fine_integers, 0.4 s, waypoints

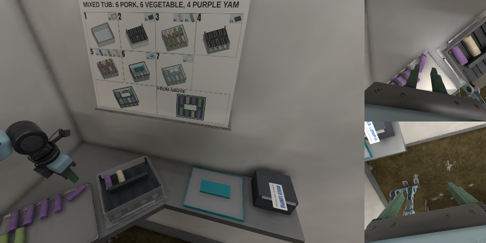R 328 -362 1023, 0 0 -100, 0 -100 0, 110. L 429 480 901, 17 -3 -99, -14 -99 1, 29. Base. Head 14 35. Camera 170 21 1386, 80 20 -57, 24 -97 0
32818,-36184,102292,-31400,9,-25,11000,42935,47961,90120,31037,-2178,2622,2874,0,0,0,2422,6101

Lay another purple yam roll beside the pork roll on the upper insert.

32850,-36208,102268,-31408,9,-13,11000,42344,48839,84354,30668,-4573,2573,2874,4,-9,-2,2414,6104
